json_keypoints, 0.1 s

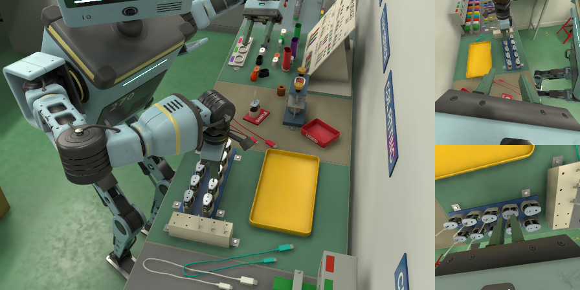R 485 -69 899, -2 0 -100, 44 -90 -1, 14. L 365 263 1093, 23 -76 -61, -97 -14 -20, 50. Base. Camera 991 -685 1720, -46 57 -67, 78 63 0
{"right": {"points": [486.6, -69.0, 1019.3, 477.2, -53.4, 899.5, 492.3, -83.9, 899.2]}, "left": {"points": [336.4, 354.1, 1165.6, 330.5, 258.3, 1085.5, 398.6, 268.0, 1099.6]}, "base": [0.0, 0.0, 0.000]}

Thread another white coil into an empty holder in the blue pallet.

{"right": {"points": [487.1, -71.0, 1052.3, 476.4, -56.3, 932.5, 494.1, -85.4, 932.1]}, "left": {"points": [336.1, 354.2, 1165.7, 330.3, 258.3, 1085.7, 398.3, 268.1, 1099.8]}, "base": [0.1, -0.2, 0.000]}
